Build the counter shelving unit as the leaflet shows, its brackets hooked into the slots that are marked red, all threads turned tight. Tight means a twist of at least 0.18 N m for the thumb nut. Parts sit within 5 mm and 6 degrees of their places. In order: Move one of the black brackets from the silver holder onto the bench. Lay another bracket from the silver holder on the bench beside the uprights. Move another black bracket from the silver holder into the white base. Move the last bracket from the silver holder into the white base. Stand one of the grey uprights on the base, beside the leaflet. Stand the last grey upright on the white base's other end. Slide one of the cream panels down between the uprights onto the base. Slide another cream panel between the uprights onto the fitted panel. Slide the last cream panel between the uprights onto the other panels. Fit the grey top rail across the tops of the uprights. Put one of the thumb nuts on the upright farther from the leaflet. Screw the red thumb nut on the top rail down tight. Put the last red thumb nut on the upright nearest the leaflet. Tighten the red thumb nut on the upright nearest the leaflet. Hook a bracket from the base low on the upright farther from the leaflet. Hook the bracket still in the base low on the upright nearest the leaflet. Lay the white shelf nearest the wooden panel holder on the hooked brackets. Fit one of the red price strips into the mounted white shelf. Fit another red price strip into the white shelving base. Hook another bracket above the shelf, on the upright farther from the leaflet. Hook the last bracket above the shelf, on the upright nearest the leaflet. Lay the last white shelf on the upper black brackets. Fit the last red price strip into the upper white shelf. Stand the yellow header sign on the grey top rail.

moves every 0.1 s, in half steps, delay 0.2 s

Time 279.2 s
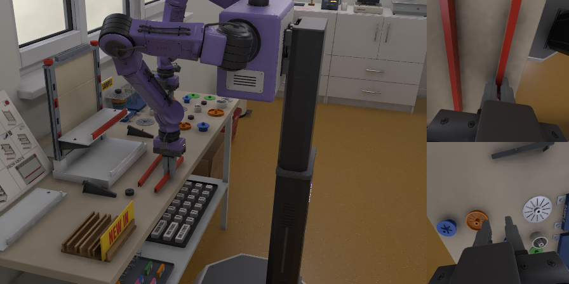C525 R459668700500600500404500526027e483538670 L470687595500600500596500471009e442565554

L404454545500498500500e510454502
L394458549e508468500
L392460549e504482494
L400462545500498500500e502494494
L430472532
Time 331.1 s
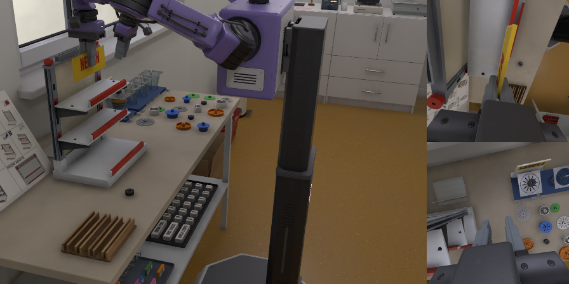C525 R416615691472596509527499596027e504540723 L410595597500600499596500472007e457536525

L457420602
L467436584
L480460550
hold
L498496500
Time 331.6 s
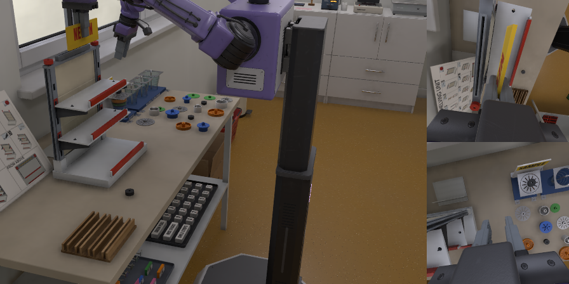C525 R416615692472596509527499596027e504540723 L402579619500600500596500472007e453531551

hold
hold
hold
L500500502
hold
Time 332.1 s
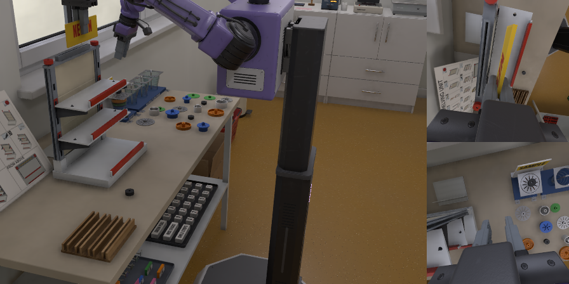C525 R416615691472596509527499596027e504540723 L401578620500600500596501472007e453530554

L498500500
hold
L500500500
hold
hold
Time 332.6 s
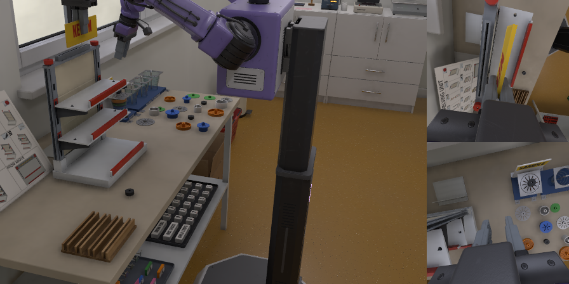C525 R416615691472596509527499596027e504540723 L401578620500600500596500472007e453531554

L484504504
L466508506
L458512510
L460514510
L470512510500500500500
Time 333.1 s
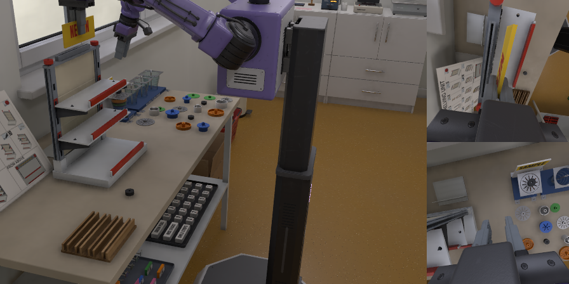C525 R416615691472596509527499596027e504540723 L397579621500600500596500472007e452532557

L480512506
L490516502
L496524500
L498526500
L500524500e492512494
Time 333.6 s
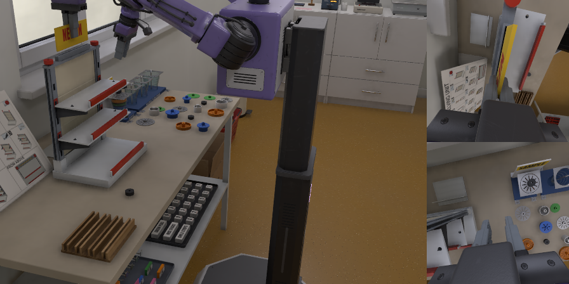C525 R416615692472596509527499596027e504540723 L392582622500600500596500472007e451536563

L500516500e494510494
hold
hold
hold
hold
